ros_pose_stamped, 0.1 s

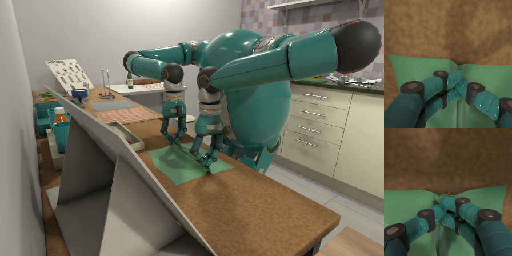R 349 75 835, -1 0 -100, -100 -1 1, 0, tips 0 -13 146, 12 -1 146, -12 -2 145. L 340 277 834, -1 0 -100, 100 0 -1, 0, tips 0 17 142, 12 10 141, -12 11 141. Base. Camera 692 765 1138, -49 -81 -32, -86 51 1
right_pose: {position: {x: 0.3489, y: 0.0754, z: 0.8347}, orientation: {x: 0.710, y: -0.704, z: -0.006, w: 0.003}}
right_gripper: {position: 0.0000}
right_thumb: {thumb_x: 0.0000, thumb_y: -0.0131, thumb_z: 0.1459}
right_index: {index_x: 0.0115, index_y: -0.0008, index_z: 0.1458}
right_middle: {middle_x: -0.0115, middle_y: -0.0022, middle_z: 0.1455}
left_pose: {position: {x: 0.3400, y: 0.2766, z: 0.8343}, orientation: {x: -0.706, y: -0.709, z: 0.006, w: 0.003}}
left_gripper: {position: 0.0000}
left_thumb: {thumb_x: 0.0000, thumb_y: 0.0170, thumb_z: 0.1420}
left_index: {index_x: 0.0115, index_y: 0.0102, index_z: 0.1412}
left_middle: {middle_x: -0.0115, middle_y: 0.0107, middle_z: 0.1412}
base: {forward: 0.0000, left: 0.0000, turn_left: 0.000}

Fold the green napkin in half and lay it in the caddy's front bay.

right_pose: {position: {x: 0.3484, y: 0.0764, z: 0.8491}, orientation: {x: 0.710, y: -0.704, z: -0.007, w: 0.004}}
right_gripper: {position: 0.0002}
right_thumb: {thumb_x: 0.0000, thumb_y: 0.0083, thumb_z: 0.1352}
right_index: {index_x: 0.0115, index_y: -0.0144, index_z: 0.1387}
right_middle: {middle_x: -0.0115, middle_y: -0.0147, middle_z: 0.1388}
left_pose: {position: {x: 0.3406, y: 0.2756, z: 0.8487}, orientation: {x: -0.705, y: -0.709, z: 0.004, w: -0.002}}
left_thumb: {thumb_x: 0.0000, thumb_y: 0.0113, thumb_z: 0.1400}
left_index: {index_x: 0.0115, index_y: 0.0134, index_z: 0.1392}
left_middle: {middle_x: -0.0115, middle_y: 0.0136, middle_z: 0.1394}
